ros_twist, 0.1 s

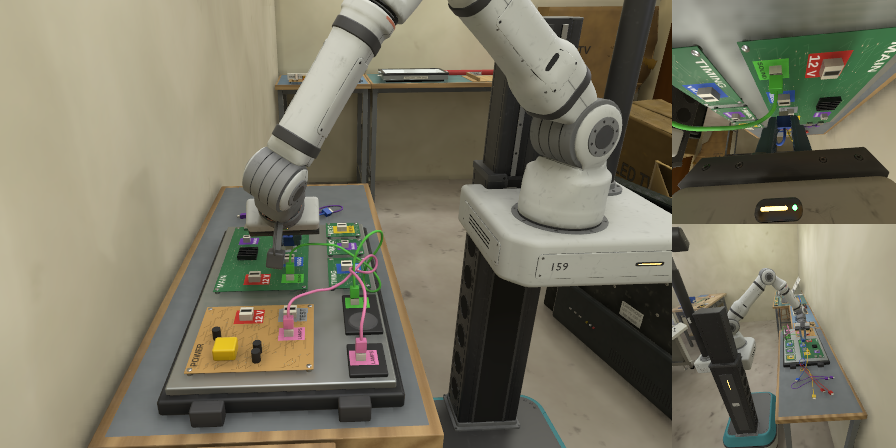R 95 -498 95, -69 2 -73, -1 -100 -1, 19. Base. Camera 873 -448 468, -91 4 -41, 5 100 -1

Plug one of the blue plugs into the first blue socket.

twist: {linear: {x: 0.007, y: -0.004, z: -0.046}, angular: {x: 0.00, y: 0.00, z: 0.00}}
gripper: {position: 0.000}
cmd_vel: {linear: {x: 0.000, y: 0.000}, angular: {z: 0.00}}
